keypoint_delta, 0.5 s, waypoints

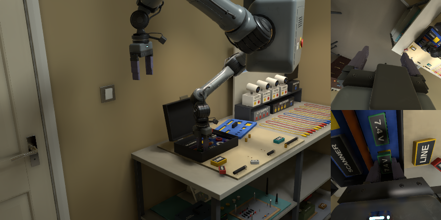R 165 738 1687, 0 100 0, 67 0 -74, 33. L -99 258 1334, 0 100 0, 44 0 90, 94. Base. Camera 803, -1 29 96, 100 4 0

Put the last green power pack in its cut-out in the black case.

R501509500507500491492500508 B500500500
